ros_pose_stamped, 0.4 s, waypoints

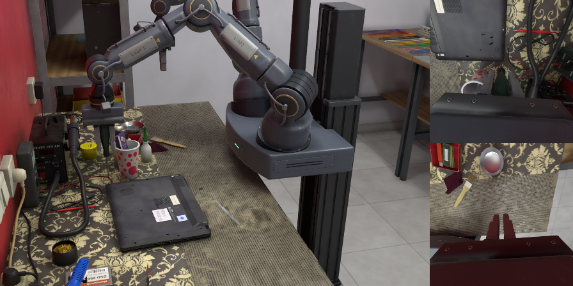R 341 -378 233, 0 0 -100, 0 -100 0, 8. L 576 90 145, 0 0 -100, 100 1 0, 26. Base. Camera 588 1452 747, -22 -89 -41, -97 23 1
right_pose: {position: {x: 0.3413, y: -0.3780, z: 0.2328}, orientation: {x: -1.000, y: -0.002, z: 0.000, w: 0.002}}
right_gripper: {position: 0.0076}
left_pose: {position: {x: 0.5763, y: 0.0900, z: 0.1446}, orientation: {x: 0.705, y: 0.710, z: 0.001, w: 0.001}}
left_gripper: {position: 0.0262}
base: {forward: 0.0000, left: 0.0000, turn_left: 0.000}

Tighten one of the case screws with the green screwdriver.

right_pose: {position: {x: 0.3414, y: -0.3780, z: 0.2328}, orientation: {x: -1.000, y: -0.002, z: 0.000, w: 0.002}}
right_gripper: {position: 0.0088}
left_pose: {position: {x: 0.5764, y: 0.0908, z: 0.1470}, orientation: {x: 0.673, y: 0.739, z: 0.001, w: -0.001}}
left_gripper: {position: 0.0000}
base: {forward: -0.0001, left: 0.0000, turn_left: 0.000}
